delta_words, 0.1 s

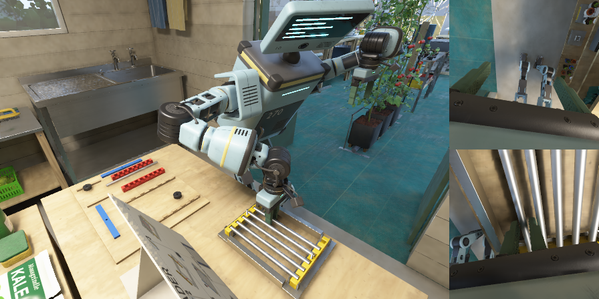R 134 562 521, 0 100 1, -70 1 -71, 18. L 540 322 926, 0 100 0, -81 0 -59, 110. Base. Camera 597, -1 51 86, 100 2 0

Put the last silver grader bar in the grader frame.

R up 15 L right 0 B500500500
